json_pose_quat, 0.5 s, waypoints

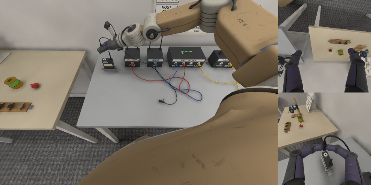R 626 -108 174, 70 54 -46, 60 -80 -2, 5, tips 0 -11 130, 0 10 131. L 410 421 198, 47 -17 -87, 35 94 0, 126, tips 0 75 146, 0 -74 147. Base. Head -29 57. Camera 81 -33 524, 47 -27 -84, -49 -87 0
{"right": {"position": [0.626, -0.108, 0.174], "rotation": [0.174, -0.813, -0.265, -0.488], "gripper": 0.005, "thumb": [0.000, -0.011, 0.130], "index": [0.000, 0.010, 0.131]}, "left": {"position": [0.410, 0.421, 0.198], "rotation": [0.253, 0.170, 0.951, -0.046], "gripper": 0.126, "thumb": [0.000, 0.075, 0.146], "index": [0.000, -0.074, 0.147]}, "base": [0.000, 0.000, 0.000], "head": [-0.514, 0.999]}

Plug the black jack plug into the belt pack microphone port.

{"right": {"position": [0.643, -0.103, 0.139], "rotation": [0.170, -0.800, -0.296, -0.493], "gripper": 0.000, "thumb": [0.000, 0.003, 0.120], "index": [0.000, -0.013, 0.114]}, "left": {"position": [0.410, 0.421, 0.199], "rotation": [0.254, 0.170, 0.951, -0.045]}}
